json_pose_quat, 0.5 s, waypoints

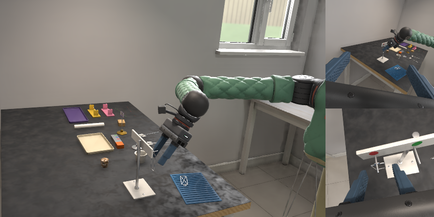R 961 -179 151, 57 -8 -82, -14 -99 0, 48. L 797 319 324, 45 -89 -7, -89 -45 -2, 110. Camera 1489 542 601, -56 -77 -31, -82 57 8
{"right": {"position": [0.961, -0.179, 0.151], "rotation": [0.023, 0.951, -0.068, 0.299], "gripper": 0.048}, "left": {"position": [0.797, 0.319, 0.324], "rotation": [0.350, 0.620, -0.388, 0.585], "gripper": 0.110}}

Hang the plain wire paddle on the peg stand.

{"right": {"position": [0.884, -0.167, 0.165], "rotation": [0.024, 0.951, -0.072, 0.299]}, "left": {"rotation": [0.349, 0.620, -0.389, 0.585]}}
